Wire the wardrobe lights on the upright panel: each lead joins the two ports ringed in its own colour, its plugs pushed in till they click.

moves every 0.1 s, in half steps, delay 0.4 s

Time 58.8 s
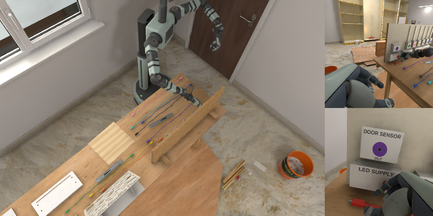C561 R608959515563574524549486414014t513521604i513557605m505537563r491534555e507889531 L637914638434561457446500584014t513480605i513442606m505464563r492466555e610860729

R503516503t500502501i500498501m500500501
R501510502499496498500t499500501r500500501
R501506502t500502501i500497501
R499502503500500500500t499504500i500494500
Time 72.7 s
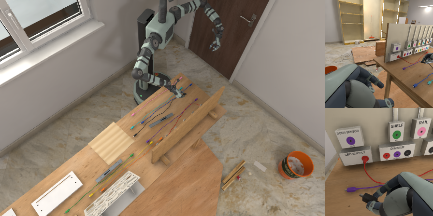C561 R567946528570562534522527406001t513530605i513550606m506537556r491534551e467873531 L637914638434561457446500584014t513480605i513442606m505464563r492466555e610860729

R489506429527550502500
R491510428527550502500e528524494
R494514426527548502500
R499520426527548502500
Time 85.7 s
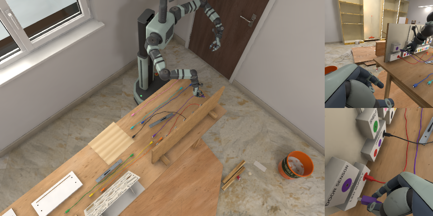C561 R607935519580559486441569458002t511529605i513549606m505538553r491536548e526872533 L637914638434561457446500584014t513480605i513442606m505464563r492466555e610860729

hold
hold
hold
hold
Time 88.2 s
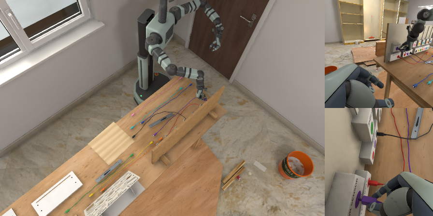C561 R610935512573564476432568473002t510529605i513549606m505538553r491536548e535868538 L637914639434561457446500584014t513480605i513442606m505464563r492466555e610860729

Rt505520493i504477491
Rt506521492i505475489
Rt507523491i506472487
hold
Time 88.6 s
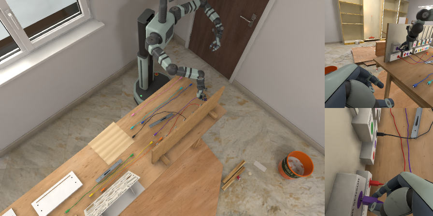C561 R611935512573563476432568473001t508530604i513549606m505538553r491536547e536868539 L637914639434561457446501584014t513480605i513442606m505464563r492466555e610860729

Rt507526488i506469483
R507498495t508530485i507466480
R508498492t509531484i508465479
R512496493
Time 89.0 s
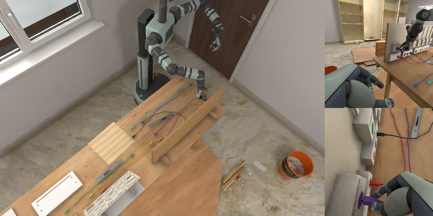C561 R611935512573564476432568473000t508531604i513549607m505538553r491536547e536868539 L637914639434561457446500584014t513480605i513442606m505464563r492466555e610861729

R517492493t511530484i507466480
R517492493
R515494496
R513494494
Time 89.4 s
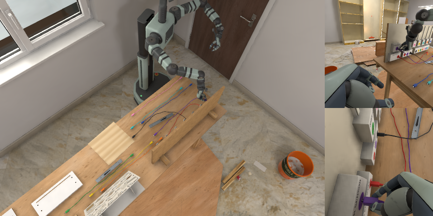C561 R612935511573564475432568473000t506532604i513549606m505538553r491536547e537868540 L636914639434561457446500584014t513480605i513442606m505464563r492466555e610861729

hold
Rt512528486
hold
Rt510522491i506472487
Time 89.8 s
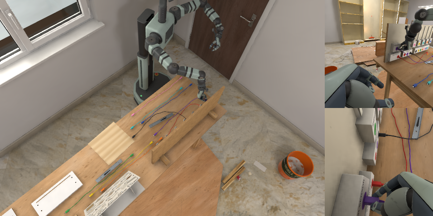C561 R612935510573564476431568473000t506533603i513550607m505538553r491536547e539868541 L636914639434561457446501584014t513480605i513442606m505464563r492466555e610861729

R506498498t503508498i501490497
R502500499t500499500i500501500
R498500501
R495500504
R489490505t501499500i500500499
R483478505t501498499i500502499
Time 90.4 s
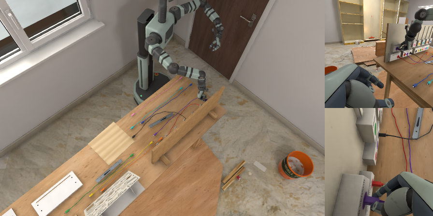C561 R612935510573564475432568473000t506532604i513551607m505538553r491536547e538868540 L637914639434561457446500584014t513480605i513442606m505464563r492466555e610861729

R473462507497492497500t502493500i499505499m500499502r500499502
R465452511493482494500t504490501i500507498m500498504r500498505e454462468
R463454509490468491500t505491501i500506499m500499506r500498506e434456463
R463458511486458488500i500503500r500499505e421470462
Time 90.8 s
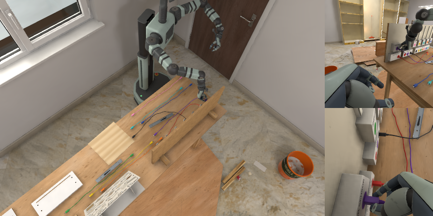C561 R612934511573563475432568473002t506531604i513553607m505538553r491536547e536867538 L637914638434561457446500584014t513480605i513442606m505464563r492466555e610860729

R463464511484452487500m500500505r500500504e411492464
R468468512481450486500t502499500i500499500m500500504r500500503
R470472511481450486500m500500502
R472472512481450486500m500500502
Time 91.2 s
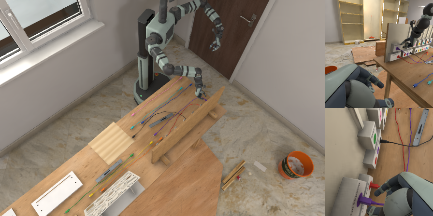C561 R606925513580558485441569458013t510522604i513560605m505536557r492534552e521860531 L637914639434561457446500584014t513480605i513442606m505464563r492466555e610860729

R475474513483450486500i500499500
R477476512483450486500
R476478510481450486500m500501500
R479480511481450486500
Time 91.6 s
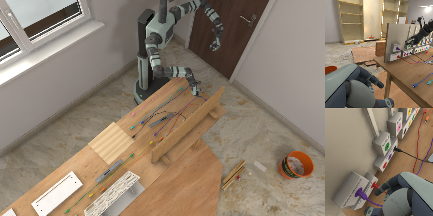C561 R600918516586550507467566433015t512520604i513559605m505536561r492534555e502860526 L637914638434561457446500584014t513480605i513442606m505464563r492466555e610860729

R479482511481450486500
R479484511481450486500
R481484511481450486500
R483484512481450486500
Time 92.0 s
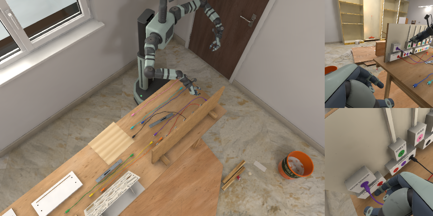C561 R595913519584544532500558419015t513520604i513559605m505536562r492534555e487862526 L637914638434561457446500584014t513480605i513442606m505464563r492466555e610860729

R483486512481450486500
R483486512481450486500
R484488513483450486500
R484490513483450486500
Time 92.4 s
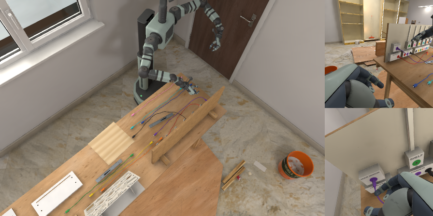C561 R591910522572542555535546418015t513520604i513559605m505537562r492534555e479863527 L637914638434561457446500584014t513480605i513442606m505464563r492466555e610860729

R487492514481450486500
R487492514481450486500
R488494514481450486500
R488496514481450486500
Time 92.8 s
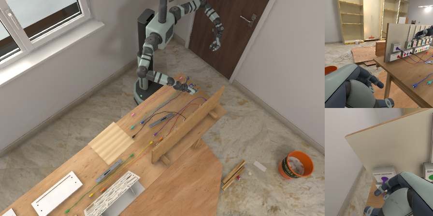C561 R587908525553544572567531432015t513520604i513559605m505537562r492534555e478863527 L637914638434561457446500584014t513480605i513442606m505464563r492466555e610860729

R488498514481450486500e545500494
R489502511481450486500e553494497
R489508511481450486500e559490496
R491508510482454488500e561486500
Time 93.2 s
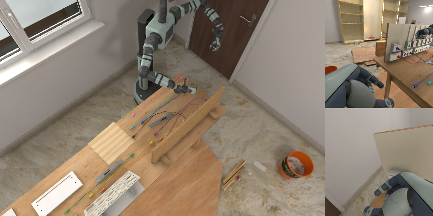C561 R584907528530550581589515458015t513520604i513559605m505537562r492534555e484862526 L637914638434561457446500584014t513480605i513442606m505464563r492466555e610860729

R495508509491470493500e546490500
R498502505497488497500
hold
hold
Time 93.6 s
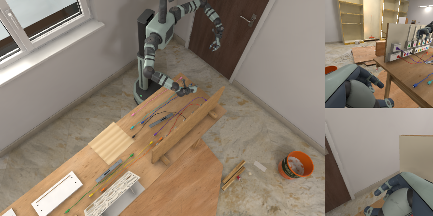C561 R582908530506559580600502491015t513520604i513559605m505537562r492534555e495860526 L637914638434561457446500584014t513480605i513442606m505464563r492466555e610860729

hold
B499494496
B497483489
B495471481
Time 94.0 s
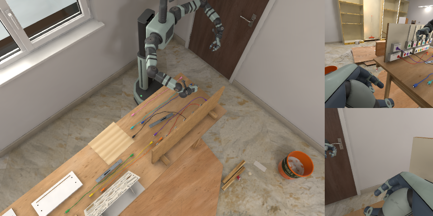C561 R581909530500561579600500500015t513520604i513559605m505537562r492534555e497860526 L637914638434561457446500584014t513480605i513442606m505464563r492466555e610860729

B493460474
B492450468
B490443463
B489439460
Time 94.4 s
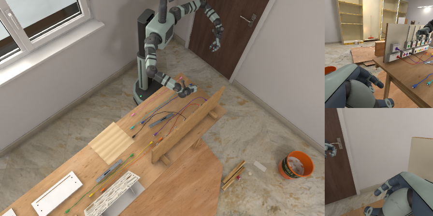C561 R577909527501562579600501498015t513520604i513559605m505537562r492534555e489860521 L635915634433561458448501585014t513480605i513442606m505464563r492466555e608860721

B488437458
B488438459
B489442461
B490447464
